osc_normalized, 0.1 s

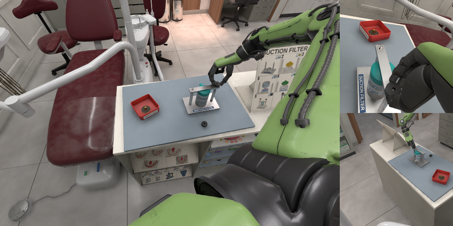R 440 -491 154, -16 20 -97, 77 63 0, 19, tips 13 30 124, 24 64 125, 6 64 124, -10 43 56. Base. Camera 113 -39 625, 50 -30 -81, -52 -86 0

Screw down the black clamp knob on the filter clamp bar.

[0.001, 0.002, 0.003, -0.002, -0.005, 0.004, 0.91, -0.019, -0.049, 0.012, 0.002, 0.025, 0.007, 0.004, 0.018, 0.006, 0.000, 0.000, 0.000, 0.000, 0.000, 0.000]
